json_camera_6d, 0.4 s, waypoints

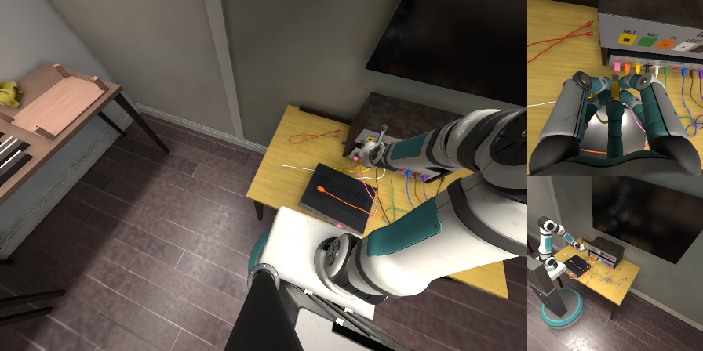R 444 -95 761, 28 -16 95, 40 91 4, 22, tips 0 -22 146, 22 -7 147, 9 9 144, 12 -17 93, -11 -6 144. Base. Camera 1637, 0 -42 -91
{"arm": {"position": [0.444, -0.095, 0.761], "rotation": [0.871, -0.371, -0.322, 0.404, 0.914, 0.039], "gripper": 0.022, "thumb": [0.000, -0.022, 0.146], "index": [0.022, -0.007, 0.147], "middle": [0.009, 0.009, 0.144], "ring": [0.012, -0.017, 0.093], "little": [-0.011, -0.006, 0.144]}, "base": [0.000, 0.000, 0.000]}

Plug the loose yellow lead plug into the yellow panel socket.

{"arm": {"position": [0.481, -0.126, 0.791], "rotation": [0.897, -0.258, -0.359, 0.343, 0.918, 0.197], "gripper": 0.007, "thumb": [0.000, -0.023, 0.146], "index": [0.022, -0.007, 0.147], "middle": [-0.002, -0.002, 0.135], "ring": [0.012, -0.017, 0.094], "little": [0.002, 0.002, 0.135]}, "base": [0.000, 0.000, 0.000]}
